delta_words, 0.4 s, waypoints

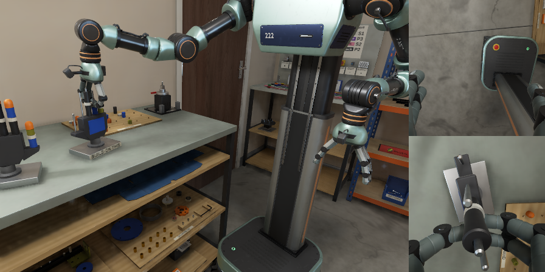R -361 220 811, -7 100 6, -80 -9 60, 10, tips 0 -15 129, 12 11 130, -12 13 130. L 434 349 676, 0 100 0, -66 0 75, 126, tips 0 75 145, 12 -74 147, -12 -74 147. Base. Camera 1226, 1 36 93, 100 -4 0

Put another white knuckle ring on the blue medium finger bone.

R right 0 open 4t500497500i500503500m500502500 L right 0
